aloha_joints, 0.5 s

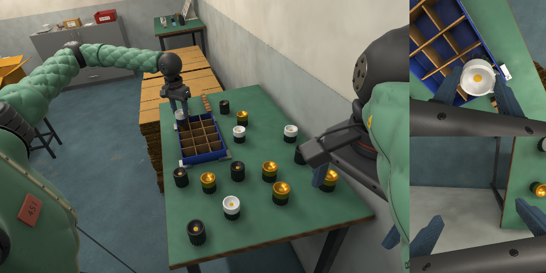R joints 112 67 -93 115 -75 102 -131, 654 -379 319, 0 0 -100, 0 100 0, 110. L joints 99 68 -98 124 92 -88 85, 623 342 129, 0 0 -100, -49 87 0, 49. Torso joints 575. Base. Camera 396 -490 638, 29 74 -61, 89 -44 -12
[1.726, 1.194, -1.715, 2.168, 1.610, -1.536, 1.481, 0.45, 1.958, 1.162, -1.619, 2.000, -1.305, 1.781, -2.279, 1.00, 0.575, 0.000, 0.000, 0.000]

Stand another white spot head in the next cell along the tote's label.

[1.712, 1.192, -1.762, 2.167, 1.572, -1.488, 1.482, 0.36, 1.963, 1.160, -1.616, 1.996, -1.300, 1.788, -2.279, 1.00, 0.570, 0.000, 0.000, 0.000]
